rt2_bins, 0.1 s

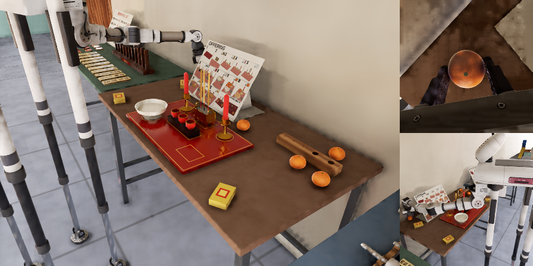R 953 -102 51, 16 -19 -97, -76 -65 0, 52. Base. Camera -406 -1113 631, 69 53 -50, 61 -79 1

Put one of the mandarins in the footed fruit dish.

0 116 138 133 128 128 117 141 128 128 128
